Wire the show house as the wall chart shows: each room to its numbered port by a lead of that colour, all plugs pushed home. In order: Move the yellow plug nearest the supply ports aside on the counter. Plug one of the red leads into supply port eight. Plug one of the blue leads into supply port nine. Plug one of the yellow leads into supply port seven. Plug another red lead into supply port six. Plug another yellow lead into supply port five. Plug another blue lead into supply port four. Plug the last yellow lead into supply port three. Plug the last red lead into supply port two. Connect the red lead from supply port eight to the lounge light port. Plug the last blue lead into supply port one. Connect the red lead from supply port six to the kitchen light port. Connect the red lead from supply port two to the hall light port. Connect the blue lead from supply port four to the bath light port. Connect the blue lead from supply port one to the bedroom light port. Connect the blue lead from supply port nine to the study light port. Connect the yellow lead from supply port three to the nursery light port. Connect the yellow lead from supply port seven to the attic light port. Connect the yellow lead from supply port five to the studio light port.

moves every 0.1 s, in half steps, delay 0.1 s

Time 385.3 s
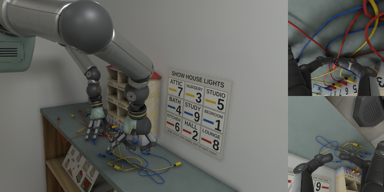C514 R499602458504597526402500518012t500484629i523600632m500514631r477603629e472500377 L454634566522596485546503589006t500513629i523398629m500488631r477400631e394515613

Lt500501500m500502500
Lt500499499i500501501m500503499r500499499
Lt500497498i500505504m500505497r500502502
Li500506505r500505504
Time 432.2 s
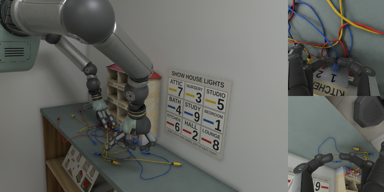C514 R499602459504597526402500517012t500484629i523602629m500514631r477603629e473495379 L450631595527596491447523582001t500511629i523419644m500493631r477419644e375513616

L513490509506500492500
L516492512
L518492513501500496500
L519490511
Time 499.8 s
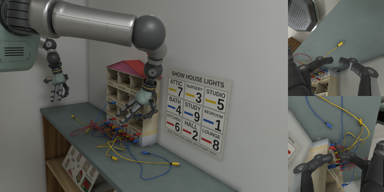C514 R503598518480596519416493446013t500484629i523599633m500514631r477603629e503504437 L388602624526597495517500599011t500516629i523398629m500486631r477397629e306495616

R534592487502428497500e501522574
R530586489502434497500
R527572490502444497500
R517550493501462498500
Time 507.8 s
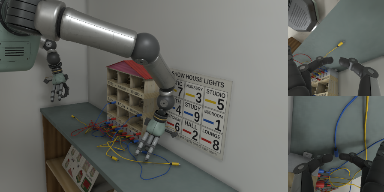C514 R511631516474596506465497406013t500484629i523602629m500514630r477603629e500516458 L388602624526597495517501599011t500516629i523398629m500486631r477397629e305495616

R500528497
R497518498
R500506497
Ri500499501
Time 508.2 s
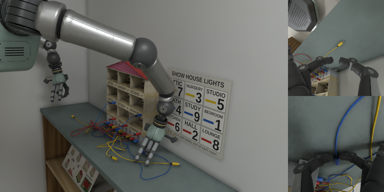C514 R511635516474596506465497406012t500484628i523603629m500514630r477603629e499519460 L388602624526597495517501599011t500516629i523398629m500486631r477397629e305495616

Ri500499501
Rt500500501
Rt500502501i500500499m500498501
Rt500504501m500495501
Rm500495500
Rt500504501i500501499m500495500
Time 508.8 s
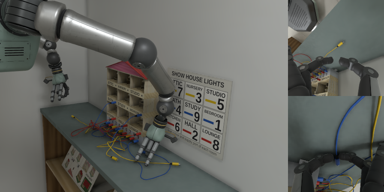C514 R511635516474596506465497406007t500487629i523602630m500512631r477603629e499519460 L388602624526597495517501599011t500516629i523398629m500486631r477397629e306495616

Rt500503500m500495500
Rt500499500m500499499
Rt500500498i500499500m500496497r500497502
Rt500501498i500496503m500495496r500495504
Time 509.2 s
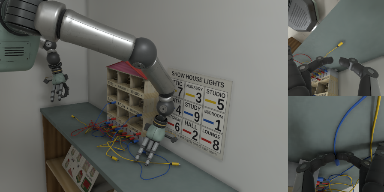C514 R511635516474596506465497406003t500488629i523601630m500509631r477602629e499519460 L388602624526597495517501599011t500516629i523398629m500486631r477397629e306495616

Rt500502499i500494505m500495498r500494505
R498496496t500503499i500493506r500495504
R498490499i500493506m500497499r500494505
R498484499i500493505m500496498r500493505
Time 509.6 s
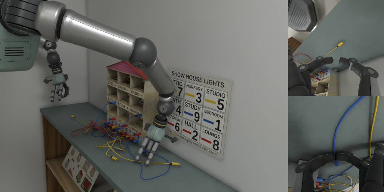C514 R511634515474596505465496406002t500488628i523598634m500507630r477596634e499518460 L388602624526597495517501599011t500516629i523398629m500486631r477397629e306495616

R500480497m500497498r500493504
R500480497t500502500i500499501m500498499r500493504
R498486499i500498501r500497502
Ri500499500r500500501
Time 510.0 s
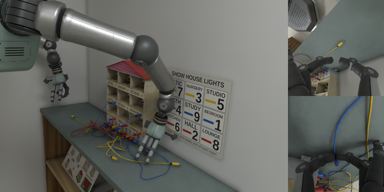C514 R511631516474596506465497406002t500489629i523593637m500508630r477588639e500516458 L388602624526597495517501599011t500516629i523398629m500486631r477397629e305495616

Ri500501499r500502499
R500498497i500499500r500502499
hold
hold
R500502497
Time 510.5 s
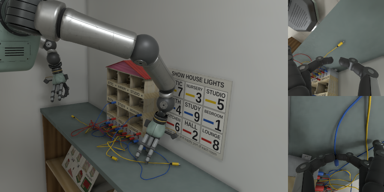C514 R511631516474596506465497406002t500489629i523590639m500508630r477590639e500516457 L388602624526597495517501599011t500516629i523398629m500486631r477397629e305495616

R500508497i500501500
R498514499
R498514499
R498512499
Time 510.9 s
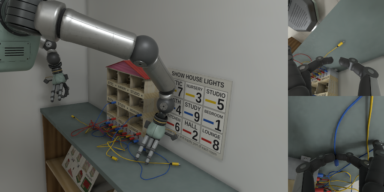C514 R511633516474596506465497406002t500489629i523591638m500508630r477590638e500518459 L388602624526597495517501599011t500516629i523398629m500486631r477397629e305495616

R500508497t500501499i500499500m500498499
Rt500501500i500498501m500499500
Rt500499500m500501500
Ri500499501
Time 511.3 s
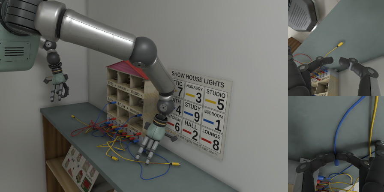C514 R511634516474596505465496406002t500489629i523593636m500508631r477590638e499518460 L388602624526597495517501599011t500516629i523398629m500486631r477397629e305495616

Rt500498500m500501500
Rt500498500m500502500
R498502496t500496500i500497503m500504500
Rt500497500i500495503
hold
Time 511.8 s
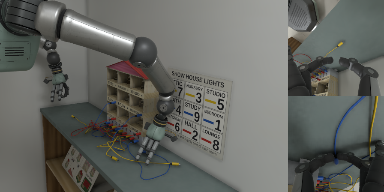C514 R511634516474596505465496406008t500486629i523594636m500511631r477590638e499518460 L388602624526597495517501599011t500516629i523398629m500486631r477397629e305495616

Ri500494504
R498500496i500494504
R498496496
R500488497i500494504
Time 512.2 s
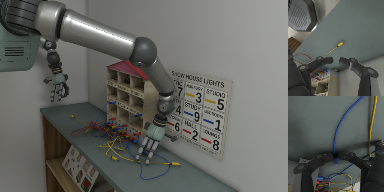C514 R511634515474596505465496406011t500485629i523593637m500513631r477590638e500518460 L388602624526597495517501599011t500516629i523398629m500486631r477397629e305495616

R500474497i500494504
R500464497
R498460499i500507496m500501500r500505496
R498464499i500512492r500509494
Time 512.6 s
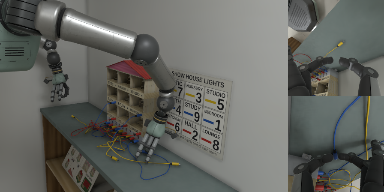C514 R511628515474596506465497406011t500484629i523587641m500513631r477590638e501514456 L388602624526597495517501599011t500516629i523398629m500486631r477397629e305495616

R498472499i500511492m500501500r500510493
R498484496i500507494r500507495
Rr500503497
Ri500504496r500502498
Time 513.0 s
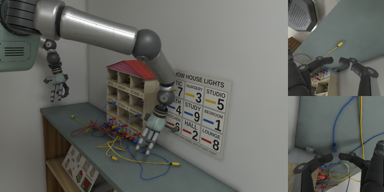C514 R511623515474596506465497406012t500484629i523598633m500514631r477601631e502512454 L388602624526597495517501599011t500516629i523398629m500486631r477397629e305495616

hold
Ri500504496r500504496
R498500499500502500500i500507494
R499506502
R498514503498502499500i500504496
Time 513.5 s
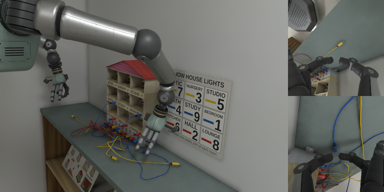C514 R511624516474596506464497407012t500484629i523602630m500514631r477600632e502512455 L388602624526597495517501599011t500516629i523398629m500486631r477397629e305495616

R499526502498502499500
R498534499
R500538497
R500536497
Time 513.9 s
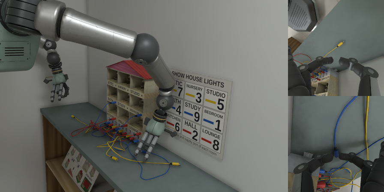C514 R511631516475597506464496407012t500484629i523602629m500514631r477600632e500516459 L388602624526597495517501599011t500516629i523398629m500486631r477397629e305495616

R500528497
R498518499
R498508499
hold
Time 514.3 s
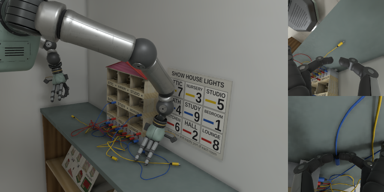C514 R511635517475597506463496407011t500485628i523602629m500514630r477600632e499519460 L388602624526597495517501599011t500516629i523398629m500486631r477397629e305495616

hold
R498502496r500503497
Rt500503501m500496500
Rt500504501m500495500
hold
Rt500503501m500495500
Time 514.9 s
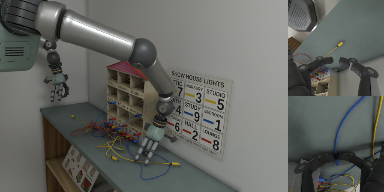C514 R511635517475597506464497407005t500487628i523603629m500510630r477599632e499519460 L388602624526597495517501599011t500516629i523398629m500486631r477397629e305495616

Rt500501501m500500501
Rt500500499i500499501m500498499r500503498
Rt500501499i500496504m500496497r500499501
Ri500494505r500496503
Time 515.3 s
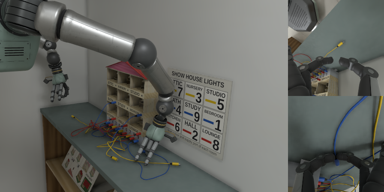C514 R511635517475597506464497407003t500488628i523602629m500509630r477600631e499519460 L388602624526597495517501599011t500516629i523398629m500486631r477397629e305495616

R498500496t500502499i500494505m500495498r500494505
R498494496i500494505r500494505
R497486498i500494505r500494504
R498478499t500502500i500494505m500497499r500497502
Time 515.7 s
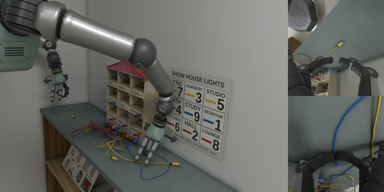C514 R511634516475597506464496407002t500488628i523598633m500507630r477594636e499518460 L388602624526597495517501599011t500516629i523398629m500486631r477397629e305495616

R500478497t500501500i500494505m500498499
R500484497r500499500
R500492497t500502500i500499500m500497499r500499500
Rt500502499i500503498
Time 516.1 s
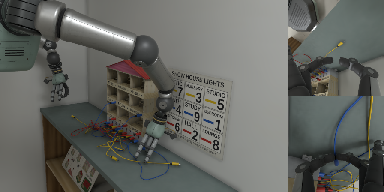C514 R511631516475597506463496407002t500488629i523592638m500508630r477591638e500516458 L388602624526597495517501599011t500516629i523398629m500486631r477397629e305495616

hold
hold
R484488488
R467474477500502500500e509480463
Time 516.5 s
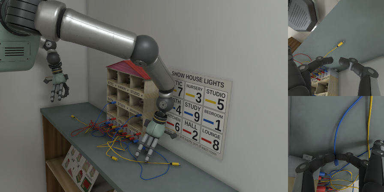C514 R510631516475597506464496407002t500488629i523594636m500507631r477590638e501516457 L388602624526597495517501599011t500516629i523398629m500486631r477397629e305495616

R452456471500508500500e512470442
R436438472500516500500
R422422479498532499500
R410412488498550499500
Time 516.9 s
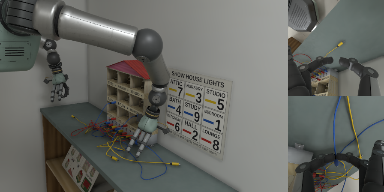C514 R499619511476597508455496411001t500488629i523595636m500507631r477591638e503509441 L388602624526597495517501599011t500516629i523398629m500486631r477397629e305495616

R404414498497562500500
R404424508496570502500
R414444517494574501500e501492498
R429464528494576501500e504500525
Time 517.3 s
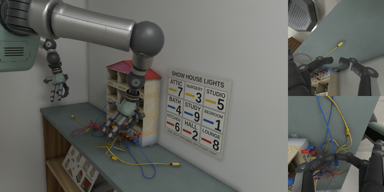C514 R478602511483597516418495443001t500488629i523595636m500507631r477591638e502506432 L388602624526597495517501599011t500516629i523398629m500486631r477397629e306495616

R444480541496576502500t500502499m500496498r500499501e505510545
R461494551496574502500e504516564
R476498561496574502500r500498501e502518577
R487498567498572503500e497512584
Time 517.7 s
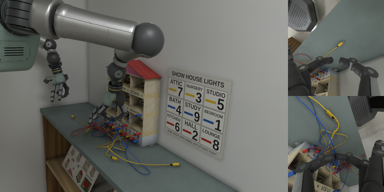C514 R468598522493598520400493497001t500488629i523595636m500507631r477590639e503509445 L388602624526597495517501599011t500516629i523398629m500486631r477397629e306495616

R495498573498574503500
R501498574498574503500
R504500577498572503500e486494593
R508500572499566504500e482484588
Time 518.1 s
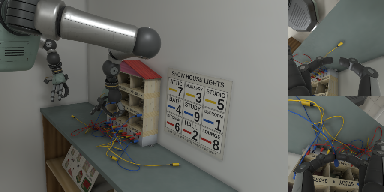C514 R467598538501598519414491551001t500488629i523595636m500507631r477588639e500510465 L388602624526597495517501599011t500516629i523398629m500486631r477397629e306495616

R514500566500556503500e484474574
R519502553502540501500e484476560
R520500534502522501500e490492532
R516500516502510501500m500497498
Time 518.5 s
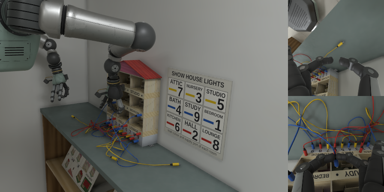C514 R471599553505598517439490578001t500488629i523595636m500507631r477588639e497506477 L388603624526597495517501599011t500516629i523398629m500486631r477397629e306495616

R511502505r500501500
R506500502r500502499
hold
R500498497
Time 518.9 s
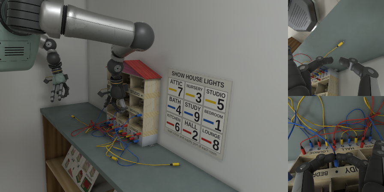C514 R473599554505598517441489580001t500488629i523595636m500507631r477590639e497506478 L388602624526597495517501599011t500516629i523398629m500486631r477397629e306495616

hold
hold
hold
hold
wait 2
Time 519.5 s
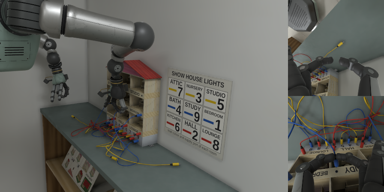C514 R473599554505598517441489580001t500488629i523595636m500507631r477590638e497506478 L388602624526597495517501599011t500516629i523398629m500486631r477397629e306495616

R501498496
R501498496500502500500
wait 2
R500496497
R500494497
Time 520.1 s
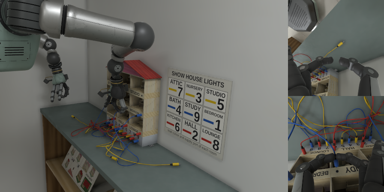C514 R473599554506598517441489580001t500488629i523595636m500507631r477590638e497506477 L388602624526597495517501599011t500516629i523398629m500486631r477397629e306495616

R500490497
R501488496
R504490498
R507494500
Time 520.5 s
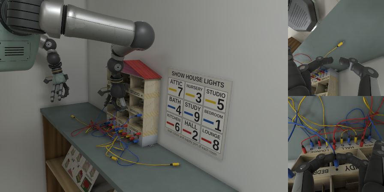C514 R473598554506598517441489580001t500488629i523595636m500507631r477590638e498505477 L388602624526597495517501599011t500516629i523398629m500486631r477397629e306495616

R508498503
R508502503
R506502502
R504500501
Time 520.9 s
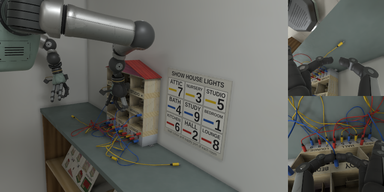C514 R475598555505598517441489580001t500488629i523595636m500507631r477590638e497505478 L388602624526597495517501599011t500516629i523398629m500486631r477397629e306495616

hold
hold
R501498498502500497500
R503498500503498495500t500503499m500495497r500498501
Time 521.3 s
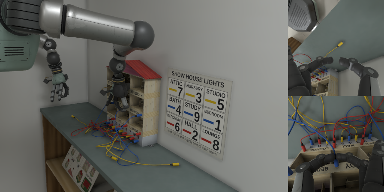C514 R475598555506598518441490580001t500488629i523595636m500507631r477590638e497505478 L388602624526597495517501599011t500516629i523398629m500486631r477397629e306495616

R504496501506498492500i500499501r500496503
R505492503507498490500t500504498i500497502m500494496r500494504
R510492507506498492500i500496503r500493504
R516492509505498493500
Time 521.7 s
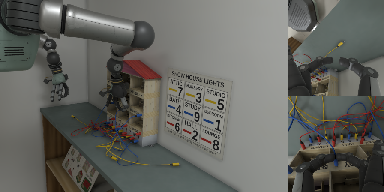C514 R476597556511597521439490579001t500488629i523592638m500507631r477585642e498505477 L388602624526597495517500599011t500516629i523398629m500486631r477397629e306495616

R517492510i500497502r500496502
R518492513r500495502
hold
R513494509i500498501
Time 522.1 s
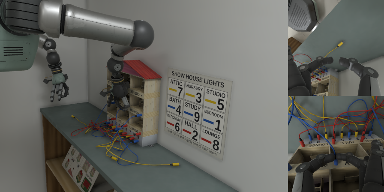C514 R477597557512597522438490578001t500488629i523589640m500507631r477579644e497505477 L387602624526597495517501599011t500516629i523398629m500486631r477397629e306495616

hold
Ri500498501
Ri500497502
hold
hold
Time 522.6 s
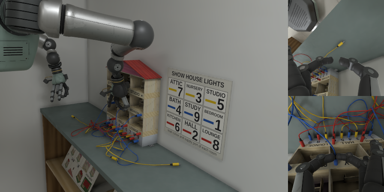C514 R477597557512597522438490578001t500488629i523585642m500507631r477578645e497505477 L387602624526597495517500599011t500516629i523398629m500486631r477397629e306495616

R511494505
R506496502i500501499
R501498498500500500500
R498498496
R496498495t500502499i500505497m500497498r500506497
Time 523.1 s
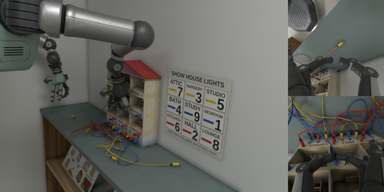C514 R477597557512597522439490578001t500488629i523585642m500507631r477578645e498505477 L388602624526597495517501599011t500516629i523398629m500486631r477397629e306495616

R495498494t500499500i500512492m500502499r500514492
R493496493t500496500i500512492m500506500r500519489
R491494491i500509493m500507500r500515490
R490488490i500506495r500511492
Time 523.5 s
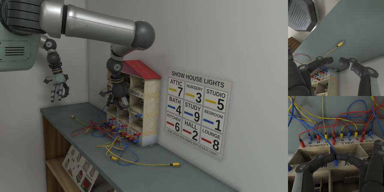C514 R476597556512597522438490578006t500487629i523596635m500510630r477594636e498505477 L388602624526597495517501599011t500516629i523398629m500486631r477397629e306495616

R488484489m500502500r500507494
R489482485
R489482477i500504496
R493484458r500502498e509476480
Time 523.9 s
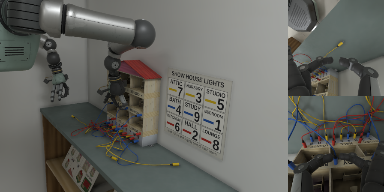C514 R473594554512597522438490578012t500485629i523600632m500514630r477601631e499504475 L388602624526597495517501599011t500516629i523398629m500486631r477397629e306495616

R496488436e517462463
R502492411e519476435
R506496391i500503498e518492412
R511500380e518496392
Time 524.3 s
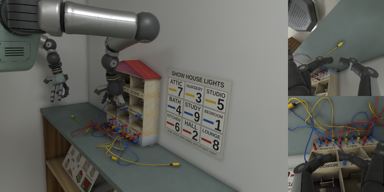C514 R473591538513597522438490578012t500485629i523599632m500514630r477601631e503498461 L388602624526597495517501599011t500516629i523398629m500486631r477397629e306495616

R515502378i500503497
R520504382
R529514386
R544528396497506500500
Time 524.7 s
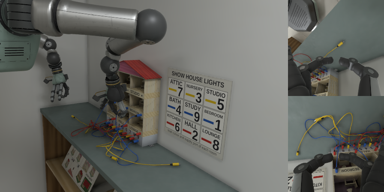C514 R477593512513597522438490578012t500485629i523602629m500514630r477601631e503499432 L388602624526597495517501599011t500516629i523398629m500486631r477397629e305495616

R559542410498512499500
R579558426498522496500
R594568444498530496500
R604568461498536496500
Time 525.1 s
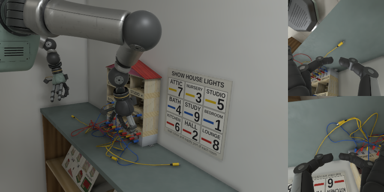C514 R493603494517597519449492585012t500485629i523602629m500514630r477601631e498503414 L388602624526597495517500599011t500516629i523398629m500486631r477397629e306495616

R609566474498540496500
R611562488498542496500
R615556501496540495500e517520559
R601540513498530496500
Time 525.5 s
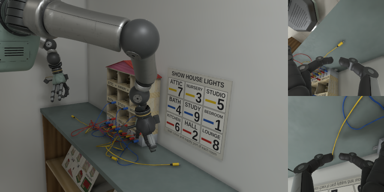C514 R518618489523597510477495597012t500485629i523602629m500514630r477601631e499508420 L388602624526597495517501599011t500516629i523398629m500486631r477397629e306495616

R585524521500520497500
R544510514498510499500
R511498505
R498496499
